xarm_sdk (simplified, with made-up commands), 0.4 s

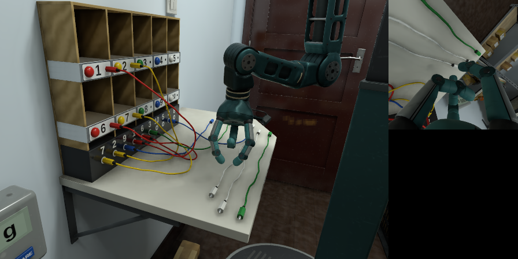R 147 250 66, -24 46 -85, -38 77 52, 30, tips 0 30 107, 17 10 152, -18 10 153. Base. Camera -150 751 353, 60 -72 -35, -76 -65 4
arm.set_servo_cartesian([146.8, 250.1, 66.0, 148.8, -0.2, -153.4])
arm.set_gripper_position(174)
arm.move_thumb(0.0, 29.9, 107.0)
arm.move_index(17.5, 10.1, 152.1)
arm.move_middle(-17.5, 10.1, 152.6)
base.move(0.0, 0.0, 0.0)

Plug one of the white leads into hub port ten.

arm.set_servo_cartesian([146.5, 309.8, 49.6, 146.3, 0.0, -161.1])
arm.set_gripper_position(175)
arm.move_index(18.1, 10.3, 151.6)
arm.move_middle(-17.5, 9.9, 152.6)
